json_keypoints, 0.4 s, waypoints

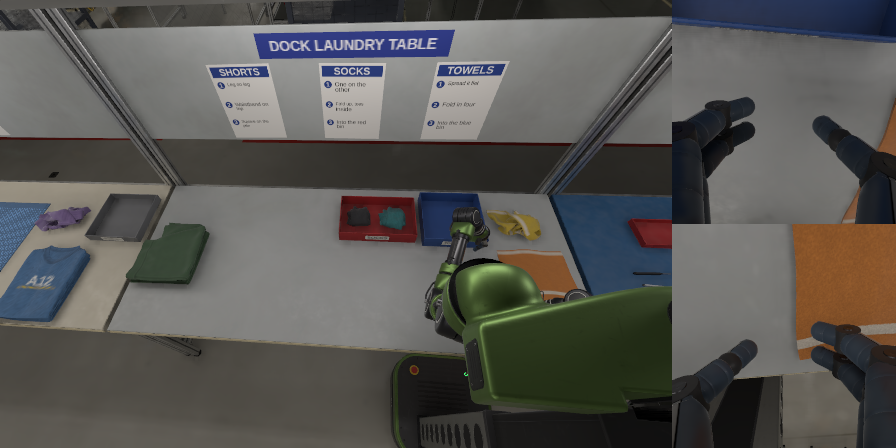R 250 -165 92, 0 0 -100, 0 -100 0, 45, tips 0 -31 145, 12 31 146, -12 30 146. L 539 -1 114, 0 0 -100, 0 -100 0, 48, tips 0 33 145, 12 -32 147, -12 -32 147. Base. Camera -115 443 1248, 55 9 -83, 8 -100 -5
{"right": {"points": [249.6, -164.7, 212.1, 249.7, -132.8, 91.9, 249.7, -197.5, 92.2], "thumb": [0.0, -31.4, 145.3], "index": [11.5, 30.5, 146.3], "middle": [-11.5, 30.3, 146.5]}, "left": {"points": [539.2, -0.2, 234.1, 539.0, -35.0, 114.2, 539.1, 33.4, 113.9], "thumb": [0.0, 33.2, 145.5], "index": [11.5, -32.4, 146.6], "middle": [-11.5, -32.1, 146.6]}, "base": [0.0, 0.0, 0.000]}

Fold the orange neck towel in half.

{"right": {"points": [249.7, -166.5, 211.7, 249.8, -134.4, 91.6, 249.8, -199.2, 91.8], "thumb": [0.0, -31.5, 145.2], "index": [11.5, 30.7, 146.3], "middle": [-11.5, 30.0, 146.4]}, "left": {"points": [539.3, -2.1, 234.0, 539.1, -36.7, 114.2, 539.2, 31.5, 113.9], "thumb": [0.0, 33.1, 145.5], "index": [11.5, -32.9, 146.7], "middle": [-11.5, -32.0, 146.7]}, "base": [0.8, -103.1, 0.000]}
